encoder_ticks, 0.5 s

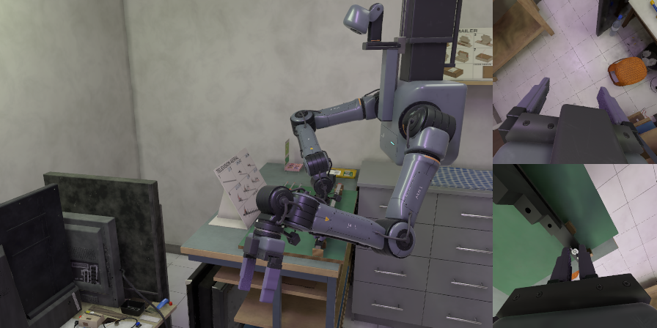R joints 79 5 -111 103 -71 -16 138, 317 18 81, 0 0 -100, -77 64 0, 18. L joints 21 29 17 90 8 -98 -1, 524 622 243, 21 42 -88, 53 -81 -26, 94. Torso joints 537. Base. Camera 473 1400 769, 8 -96 -28, -100 -8 -2
2944,2099,785,3222,1237,1869,3617,18,2289,2374,2243,3072,2135,932,2032,94,537,0,0,2048

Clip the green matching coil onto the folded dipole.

3041,2192,763,3334,1261,1916,3363,21,2288,2374,2244,3072,2135,934,2032,94,538,0,0,2048
